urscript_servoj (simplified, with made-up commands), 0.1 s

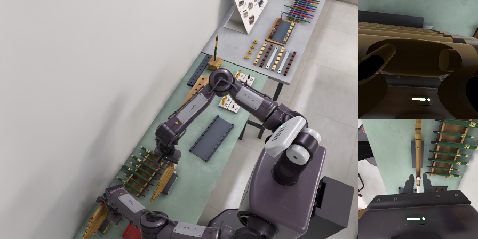R joints 101 14 -116 88 -67 11 70, 497 -46 958, 0 0 -100, 100 5 0, 22. L joints 77 14 -125 38 -55 20 123, 610 233 796, 0 0 -100, -3 -100 0, 12. Torso joints 800. Base. Camera 167 442 2220, 26 -48 -84, -90 -44 -3
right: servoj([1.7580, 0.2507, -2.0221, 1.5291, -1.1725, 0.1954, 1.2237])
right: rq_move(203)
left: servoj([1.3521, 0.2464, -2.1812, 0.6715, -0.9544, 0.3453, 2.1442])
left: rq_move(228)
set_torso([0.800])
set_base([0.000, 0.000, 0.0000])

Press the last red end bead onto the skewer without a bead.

left: servoj([1.3517, 0.2464, -2.1812, 0.6724, -0.9542, 0.3447, 2.1444])
left: rq_move(254)
set_base([0.000, 0.000, 0.0002])
